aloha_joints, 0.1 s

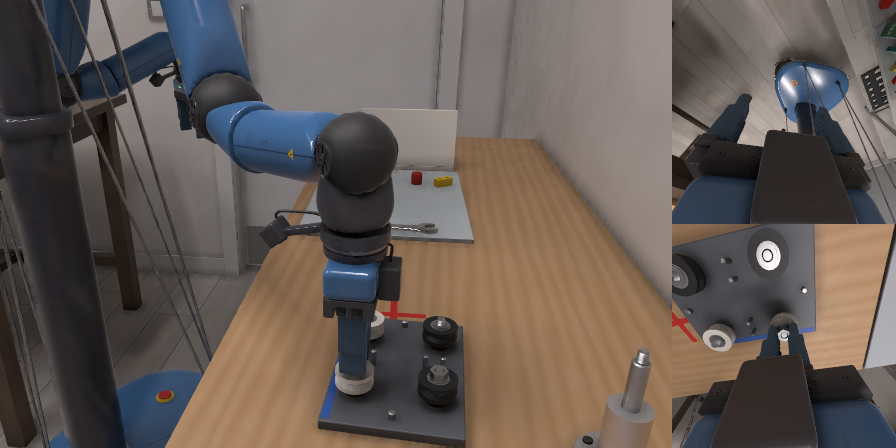R joints 94 25 74 0 -99 -48, 49 -722 59, 0 0 -100, -72 -70 0, 16. L joints 10 -24 134 0 -111 -10, 276 250 87, 0 0 -100, 0 -100 0, 94. Torso joints 777. Base. Camera -268 -1132 427, 54 75 -38, 81 -58 0
[0.173, -0.411, 2.341, 0.000, -1.930, -0.173, 1.00, 1.635, 0.439, 1.293, 0.004, -1.730, -0.837, 0.17, 0.777, 0.000, 0.000, 0.000]

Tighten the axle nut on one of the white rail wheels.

[0.173, -0.411, 2.341, 0.000, -1.930, -0.173, 1.00, 1.634, 0.438, 1.294, 0.003, -1.728, -0.330, 0.00, 0.777, 0.000, 0.000, 0.000]
